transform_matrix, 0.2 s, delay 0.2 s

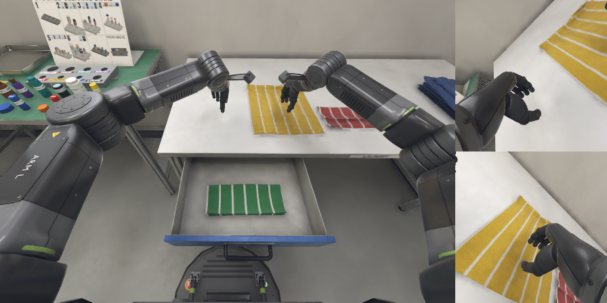R 671 -235 881, 2 0 -100, 100 9 2, 44, tips 15 17 124, 21 76 125, 4 76 125, -13 77 122, -28 79 109. L 671 18 880, 2 0 -100, -100 9 -2, 44, tips 15 -17 124, 21 -76 126, 4 -76 125, -13 -76 121, -27 -78 110. Base. Head 0 47. Camera 129 3 1297, 59 0 -81, 0 -100 0
right matrix: -0.091 0.996 0.017 0.671 0.996 0.091 0.002 -0.235 0.001 0.017 -1.000 0.881; gripper: 0.044; thumb: 0.015 0.017 0.124; index: 0.021 0.076 0.125; middle: 0.004 0.076 0.125; ring: -0.013 0.077 0.122; little: -0.028 0.079 0.109
left matrix: -0.088 -0.996 0.018 0.671 -0.996 0.088 -0.002 0.018 0.000 -0.018 -1.000 0.880; gripper: 0.044; thumb: 0.015 -0.017 0.124; index: 0.021 -0.076 0.126; middle: 0.004 -0.076 0.125; ring: -0.013 -0.076 0.121; little: -0.027 -0.078 0.110
base: 0.000 0.000 0.000
head: 0.000 0.821

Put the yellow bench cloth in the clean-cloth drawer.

right matrix: -0.091 0.996 0.017 0.670 0.996 0.091 0.004 -0.238 0.002 0.018 -1.000 0.880; ring: -0.013 0.076 0.122
left matrix: -0.088 -0.996 0.018 0.671 -0.996 0.088 0.000 0.014 -0.002 -0.018 -1.000 0.880; gripper: 0.043; thumb: 0.015 -0.018 0.124; index: 0.021 -0.075 0.126
base: 0.000 -0.071 -0.002
